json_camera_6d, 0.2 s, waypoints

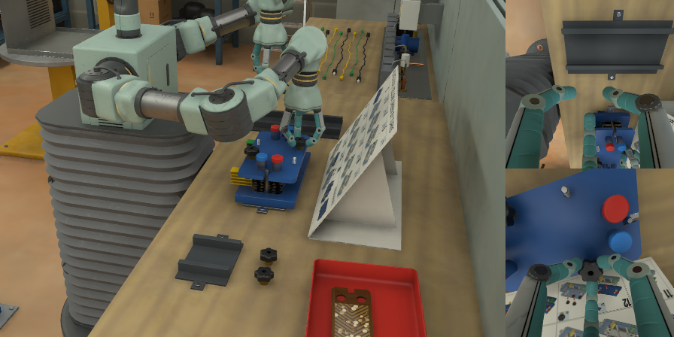R 116 -71 1430, -3 87 50, 85 -23 46, 27, tips 0 -21 146, 21 8 146, -17 14 146. L 47 -267 1651, -1 89 45, 96 -12 27, 43, tips 0 29 147, 26 -15 146, -25 -15 146. Base. Camera 692, 1 -89 -46
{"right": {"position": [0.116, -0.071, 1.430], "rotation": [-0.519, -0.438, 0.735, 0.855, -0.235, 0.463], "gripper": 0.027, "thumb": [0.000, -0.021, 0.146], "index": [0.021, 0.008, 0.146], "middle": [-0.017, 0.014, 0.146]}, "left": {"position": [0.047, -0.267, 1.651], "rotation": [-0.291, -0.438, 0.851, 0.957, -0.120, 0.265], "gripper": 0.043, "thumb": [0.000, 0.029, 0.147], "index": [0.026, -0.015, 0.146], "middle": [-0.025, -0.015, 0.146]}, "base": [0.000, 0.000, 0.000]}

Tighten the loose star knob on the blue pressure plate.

{"right": {"position": [0.116, -0.075, 1.431], "rotation": [-0.515, -0.441, 0.735, 0.857, -0.237, 0.458], "gripper": 0.013, "thumb": [0.000, -0.011, 0.142], "index": [0.009, 0.003, 0.140], "middle": [-0.007, 0.005, 0.140]}, "left": {"position": [0.048, -0.267, 1.651], "rotation": [-0.291, -0.438, 0.851, 0.957, -0.120, 0.265], "gripper": 0.044, "thumb": [0.000, 0.030, 0.147], "index": [0.026, -0.015, 0.146], "middle": [-0.026, -0.015, 0.146]}, "base": [0.000, 0.000, 0.000]}
